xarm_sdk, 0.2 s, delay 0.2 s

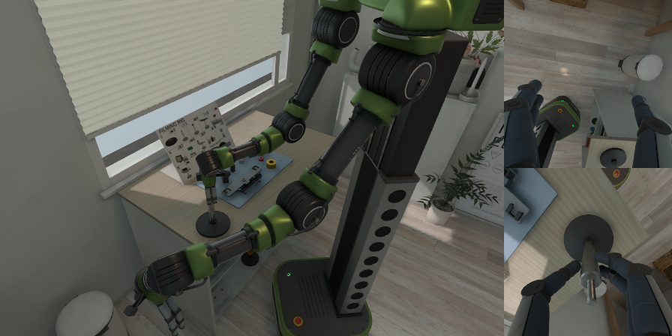R 545 -57 958, 0 1 -100, -16 99 1, 21, tips 0 -19 145, 12 18 146, -12 20 147. L 671 437 1020, 9 3 -100, 79 -61 6, 126, tips 0 75 145, 12 -74 147, -12 -74 147. Base. Camera 465 862 1803, -7 -79 -60, -100 9 1
right.set_servo_cartesian([545.1, -57.1, 958.5, 179.6, -0.2, -170.7])
right.set_gripper_position(141)
right.move_thumb(0.0, -19.2, 144.8)
right.move_index(11.5, 18.0, 146.3)
right.move_middle(-11.5, 19.6, 146.5)
left.set_servo_cartesian([671.0, 437.5, 1019.7, 176.8, -4.7, 52.8])
left.set_gripper_position(850)
left.move_thumb(0.0, 75.2, 145.4)
left.move_index(11.5, -74.1, 146.5)
left.move_middle(-11.5, -74.1, 146.5)
base.move(0.0, 0.0, 0.0)

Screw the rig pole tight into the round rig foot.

right.set_servo_cartesian([545.2, -56.2, 959.1, 180.1, -0.6, -183.5])
right.set_gripper_position(170)
right.move_thumb(0.0, -21.2, 144.8)
right.move_index(11.5, 21.4, 145.3)
right.move_middle(-11.5, 21.6, 145.5)
left.set_servo_cartesian([671.4, 437.5, 1019.4, 176.8, -4.8, 52.8])
